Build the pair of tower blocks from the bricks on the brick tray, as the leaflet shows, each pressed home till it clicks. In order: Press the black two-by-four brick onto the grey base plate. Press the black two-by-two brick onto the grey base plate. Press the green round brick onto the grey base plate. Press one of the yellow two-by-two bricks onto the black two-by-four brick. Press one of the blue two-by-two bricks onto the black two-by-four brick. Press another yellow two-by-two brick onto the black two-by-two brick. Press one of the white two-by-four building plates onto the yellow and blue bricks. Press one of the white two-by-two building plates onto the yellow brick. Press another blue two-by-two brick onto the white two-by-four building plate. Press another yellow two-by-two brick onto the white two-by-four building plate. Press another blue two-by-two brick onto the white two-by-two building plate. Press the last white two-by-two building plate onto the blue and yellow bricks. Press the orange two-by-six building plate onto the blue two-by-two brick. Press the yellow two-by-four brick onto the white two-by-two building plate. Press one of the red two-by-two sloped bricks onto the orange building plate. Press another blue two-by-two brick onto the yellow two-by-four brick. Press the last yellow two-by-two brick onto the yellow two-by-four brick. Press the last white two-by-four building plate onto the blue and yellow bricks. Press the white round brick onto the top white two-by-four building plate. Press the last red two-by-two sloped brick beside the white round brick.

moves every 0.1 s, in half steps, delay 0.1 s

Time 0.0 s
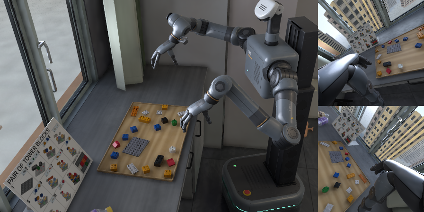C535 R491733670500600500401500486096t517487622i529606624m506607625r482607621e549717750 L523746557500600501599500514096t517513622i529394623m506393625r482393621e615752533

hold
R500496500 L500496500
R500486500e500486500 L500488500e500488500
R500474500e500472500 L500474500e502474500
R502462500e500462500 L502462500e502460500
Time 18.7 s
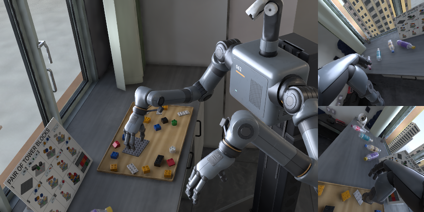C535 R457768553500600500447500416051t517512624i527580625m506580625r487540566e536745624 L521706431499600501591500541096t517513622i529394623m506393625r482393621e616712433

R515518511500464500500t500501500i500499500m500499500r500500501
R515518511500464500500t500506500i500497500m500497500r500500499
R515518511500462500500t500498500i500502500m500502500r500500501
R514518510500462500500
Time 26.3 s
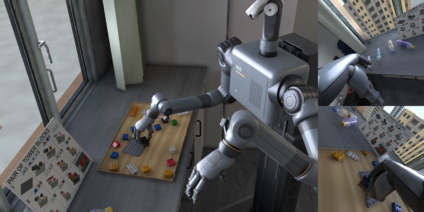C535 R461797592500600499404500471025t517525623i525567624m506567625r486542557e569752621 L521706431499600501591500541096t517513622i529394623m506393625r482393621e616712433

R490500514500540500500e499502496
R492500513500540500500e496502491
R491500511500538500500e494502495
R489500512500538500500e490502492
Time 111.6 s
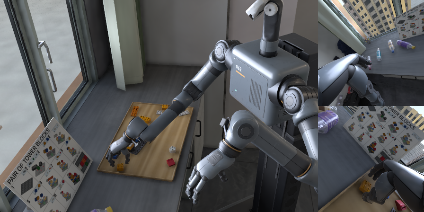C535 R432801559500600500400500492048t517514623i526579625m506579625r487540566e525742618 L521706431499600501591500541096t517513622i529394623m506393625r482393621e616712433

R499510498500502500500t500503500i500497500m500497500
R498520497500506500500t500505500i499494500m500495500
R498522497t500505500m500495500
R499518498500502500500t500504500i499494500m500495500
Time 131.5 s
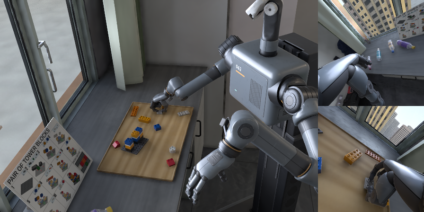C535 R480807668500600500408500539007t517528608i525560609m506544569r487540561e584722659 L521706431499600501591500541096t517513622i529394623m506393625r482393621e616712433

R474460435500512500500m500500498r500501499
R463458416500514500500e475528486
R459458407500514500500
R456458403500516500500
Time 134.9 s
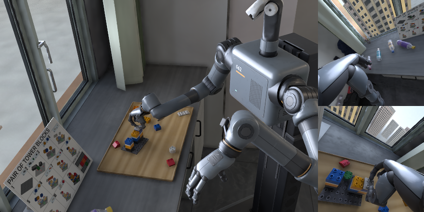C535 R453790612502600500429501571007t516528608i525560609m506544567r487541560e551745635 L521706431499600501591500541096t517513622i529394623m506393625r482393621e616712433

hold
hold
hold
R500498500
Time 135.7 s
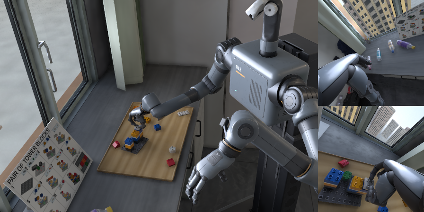C535 R453790613501600500429501571007t516528608i525560609m506544567r487541560e551745636 L521706431499600501591500541096t517513622i529394623m506393625r482393621e616712433

R500504503
R497508507
R497508507
hold
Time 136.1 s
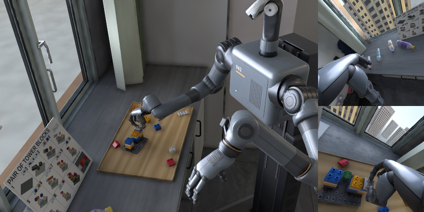C535 R453791613500600500429500571007t516528608i525560609m506544567r487541560e551745636 L521706431499600501591500541096t517513622i529394623m506393625r482393621e616712433

hold
hold
R501498502
R500494500
R500492497
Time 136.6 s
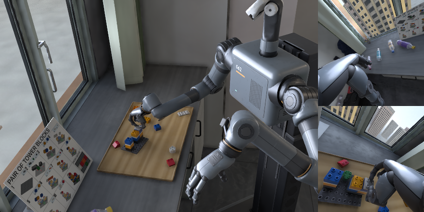C535 R453791614501600500429500571007t516528608i525560609m506544567r487541560e552745636 L521706431499600501591500541096t517513622i529394623m506393625r482393621e616712433

R500494493498498501500
R499500496
R498506504
R497508507
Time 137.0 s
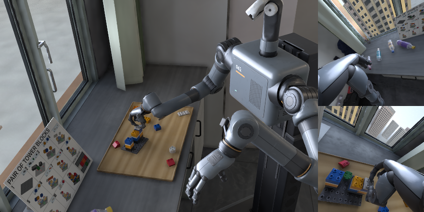C535 R453790613500600499429500570007t516528608i525560609m506544567r487541560e552745636 L521706431499600501591500541096t517513622i529394623m506393625r482393621e616712433

R497506507
R499504506
hold
hold
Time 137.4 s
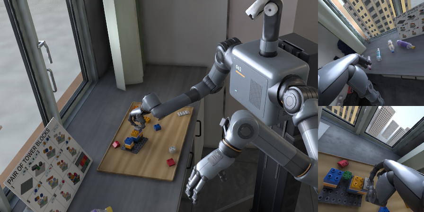C535 R452791614500600499429500570007t516528608i525560609m506544567r487541560e552745636 L521706431499600501591500541096t517513622i529394623m506393625r482393621e616712433

hold
R502502496
R503504493
R502508496
R503516498
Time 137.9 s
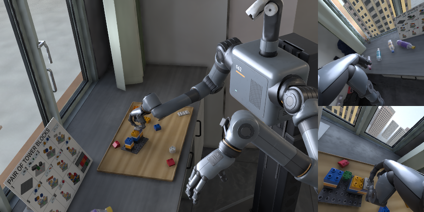C535 R453791613500600499429500570007t516528608i525560609m506544567r487541560e552745636 L521706431499600501591500541096t517513622i529394623m506393625r482393621e616712433

R503524500
R503528500
R501526502
hold
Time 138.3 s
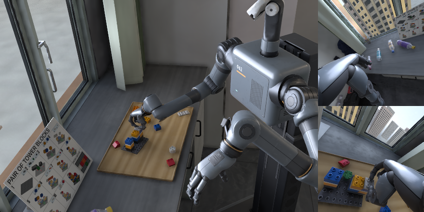C535 R453793613499600499429499570007t516529607i525561608m506544567r487541560e552745636 L522706430499600501591501541096t517513622i529394623m506393625r482393621e616712433

hold
R500512500t501502500i500496499
R498498501t500501500i500499500
R498480504t500499500i500501500
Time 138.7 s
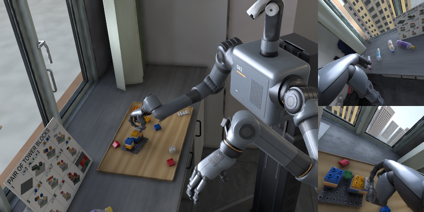C535 R453792613500600499429500570007t516529607i525561609m506544567r487541560e552745636 L521707431499600501591500541096t517513622i529394623m506393625r482393621e616712433

R496466515500498500500t500498500
R495474545500492500500t500497500i500502500e506480533
R490496576500488500500t500493501i501508500m500500503r500499503e514472544
R485510594501484502500t501494500i501510500m500500505r500499505e518470546
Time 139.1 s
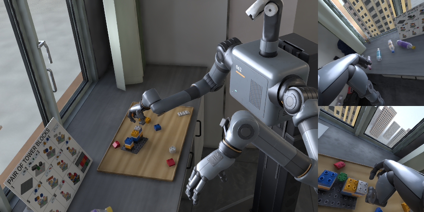C535 R452788622500600499425501567012t516525607i526564609m506544568r487541560e553742641 L521706430499600501591500541096t517513622i529394623m506393625r482393621e616712433

R483518600501484502500t501496500m500500506r500499505e518470543
R483520598500484500500r500500504
R485520596500484500500m500500503
R486522598501484502500
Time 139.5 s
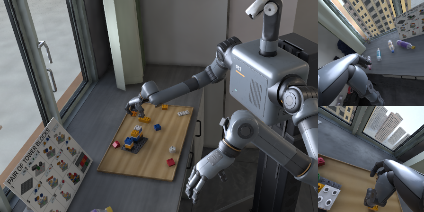C535 R448792643501600499418501557020t517521607i526572609m506544574r487540566e556736650 L521706431499600501591500541096t517513622i529394623m506393625r482393621e616712433

R486526598501484502500
R485530596501484502500
R485532594501486502500e486474522
R487532582501488502500
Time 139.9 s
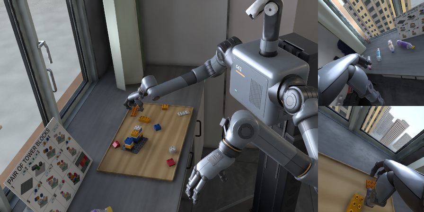C535 R445799664500600500412500547020t517521607i526572609m506544575r487540566e554730655 L521706431499600501591500541096t517513622i529394623m506393625r482393621e616712433

R490532569501488502500
R491532550501492502500
R493530532501496502500
R496518515
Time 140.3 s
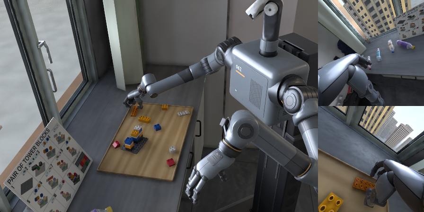C535 R443806676500600500409500541020t517521607i526572609m506544575r487540566e550728655 L521706431499600501591500541096t517513622i529394623m506393625r482393621e616712433

R500506503
R503500500500500500500
hold
hold
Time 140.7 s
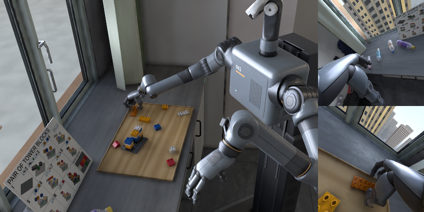C535 R443806676500600500409500541020t517521607i526572609m506544575r487540566e549729655 L521706431499600501591500541096t517513622i529394623m506393625r482393621e616712433

R502510499t500503500i500498500
R504518499t500505500i499495500
R503516498
R502510499i499495500
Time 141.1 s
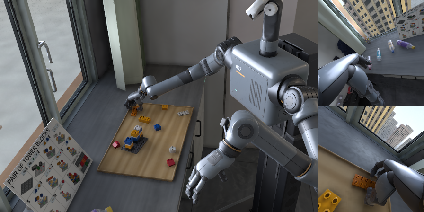C535 R443809676500600500409500541014t517525607i526568609m506544575r487540566e549730654 L521706431499600501591500541096t517513622i529394623m506393625r482393621e616712433

R500506500499502498500i499495500
R500504500t500501500i499495500
R500502500500500500500t500502500i499495500
Rt500503500i499495500
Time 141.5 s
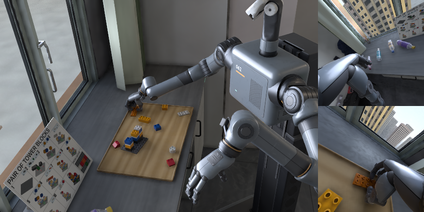C535 R444810676500600500409500541009t517527607i525562609m506544575r487540566e549730653 L521706431499600501591500541096t517513622i529394623m506393625r482393621e616712433

R500502500t500504500i500501500
Rt500499500i500499500
Rt501501499i500497498m500500499r500500499
R500502500m500500497r500500497
R500498500t501502500
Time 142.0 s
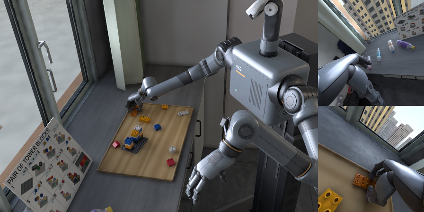C535 R444810676500600500409500541007t517528607i525561609m506544574r487540566e549730653 L521706431499600501591500541096t517513622i529394623m506393625r482393621e616712433

R502492499i500496499m500500497r500500497
R501480494t500502499m500500497r500500497
R501468487500502500500t501503499m500500497
R502460464500504500500
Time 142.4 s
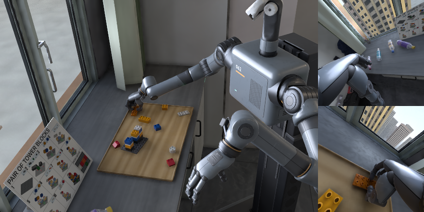C535 R444807675500600500409500541007t517528608i525560609m506544570r487540562e550729655 L521706431499600501591500541096t517513622i529394623m506393625r482393621e616712433

R501456438500506500500i500496498m500500498r500501498
R503458417500510500500
R502460406500510500500e512514489
R503464400499510498500
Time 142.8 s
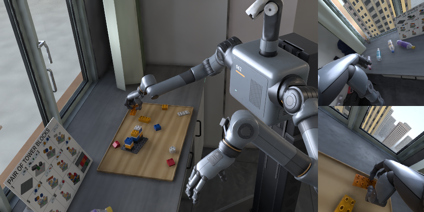C535 R444798661500600500412500547007t517528608i525560609m506544568r487541560e554732653 L521706431499600501591500541096t517513622i529394623m506393625r482393621e616712433

R502466398499510498500
R502468398500512500500
R503470397500512500500
R503472397499512498500e477524467
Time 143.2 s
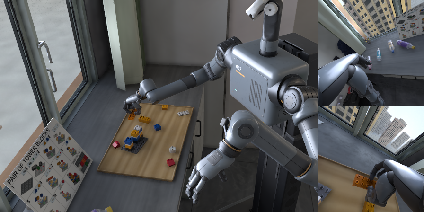C535 R444791640499600500416499554007t517528608i525560609m506544567r487541559e553737647 L521706431499600500591500541096t517513622i529394623m506393625r482393621e616712433

R503476397499510498500e470522465
R502478396499510498500e468522459
R502480396499512498500
R502482396500512500500
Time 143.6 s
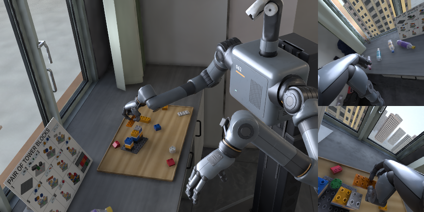C535 R445786617500600500421500561007t517528608i525560609m506544567r487541559e546742639 L521706431499600500591500541096t517513622i529394623m506393625r482393621e616712433

R501490401500510500500
R501504418499508498500
R502516440499508498500
R499526474
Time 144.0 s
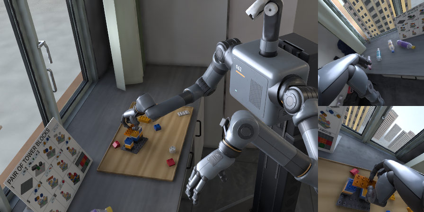C535 R445785598500600500425500567007t517528608i525560609m506544567r487541559e541746627 L521706430499600501591500541096t517513622i529394623m506393625r482393621e616712433

R497528500
R499518508
hold
Rt501504498
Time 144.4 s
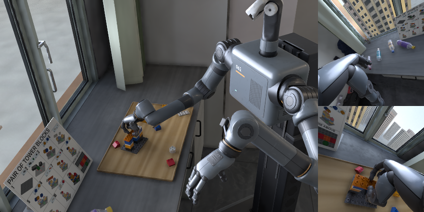C535 R445789597500600499426500568007t517528608i525560609m506544567r487541559e541746627 L521706431499600501591500541096t517513622i529394623m506393625r482393621e616712433

R500500500
hold
R500502507e496496508
R501502512500502497500
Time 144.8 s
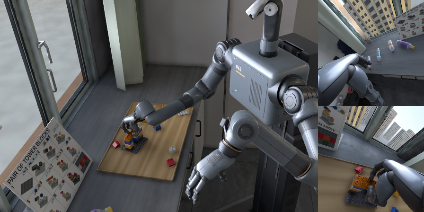C535 R445789597500600499426500568007t517528608i525560609m506544567r487541559e541746627 L521706431499600501591500541096t517513622i529394623m506393625r482393621e616712433

R502502510
R502504506500500500500
R499506506
R499508508
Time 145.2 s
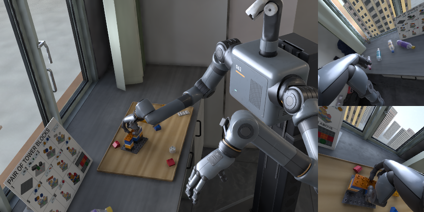C535 R445790599501600500427501568007t517528608i525560609m506544567r487541559e541746628 L521706431499600501591500541096t517513622i529394623m506393625r482393621e616712433

R499508508
R499506506
R498504504
hold
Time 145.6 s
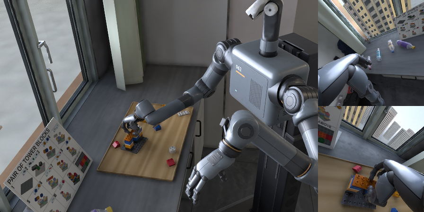C535 R445791600501600500427501568007t517529608i525560609m506544567r487541559e541746629 L521706431499600501591500541096t517513622i529394623m506393625r482393621e616712433

hold
R500502500
hold
R500502497
R502504496
R504512495
